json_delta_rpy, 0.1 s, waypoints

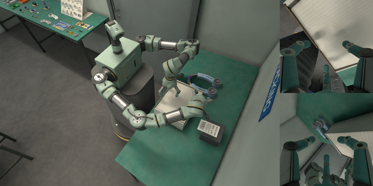R 595 59 173, -7 76 -64, -90 -33 -29, 67, tips 0 -42 146, 36 21 146, -36 21 146. L 394 30 132, 0 0 -100, 100 1 0, 96, tips 0 56 147, 49 -28 147, -48 -28 147. Base. Camera 689 -555 1038, -41 42 -81, 81 58 -10

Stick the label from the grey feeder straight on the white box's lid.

{"right": {"position": {"x": -0.4, "y": -0.4, "z": -1.0}, "rotation": {"roll": 0.0, "pitch": 0.1, "yaw": 0.0}, "thumb": {"thumb_x": 0.0, "thumb_y": 0.1, "thumb_z": 0.8}, "index": {"index_x": 0.3, "index_y": -0.1, "index_z": -0.1}, "middle": {"middle_x": -0.2, "middle_y": 0.2, "middle_z": 0.1}}, "left": {"position": {"x": -0.1, "y": -0.2, "z": -0.9}, "grip": 0.67, "thumb": {"thumb_x": 0.0, "thumb_y": -0.8, "thumb_z": -0.3}, "index": {"index_x": 0.0, "index_y": 0.3, "index_z": 0.3}, "middle": {"middle_x": 0.0, "middle_y": -0.1, "middle_z": 0.1}}, "base": {"forward": 0.7, "left": 0.5, "turn_left": 0.0}}
